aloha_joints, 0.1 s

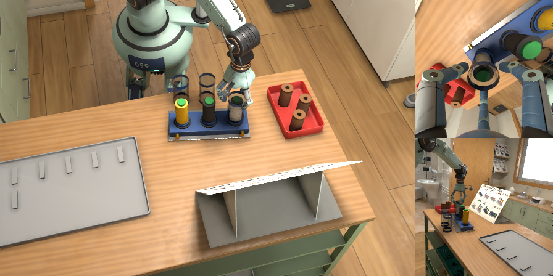R joints -45 25 87 -7 62 -169, 377 374 151, 0 0 -100, -80 -60 0, 64, tips 0 -40 147, 35 20 147, -35 20 147. Torso joints 269. Base. Camera 1308 361 1276, -56 -5 -83, -10 99 1
[-0.784, 0.444, 1.517, -0.118, 1.078, -2.947, 0.45, 0.000, -0.040, 0.147, 0.035, 0.020, 0.147, -0.035, 0.020, 0.147, 0.269, 0.000, 0.000, 0.000]

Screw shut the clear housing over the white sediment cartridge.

[-0.784, 0.444, 1.517, -0.118, 1.078, -2.939, 0.40, 0.000, -0.034, 0.147, 0.030, 0.017, 0.147, -0.029, 0.017, 0.147, 0.269, 0.000, 0.000, 0.000]
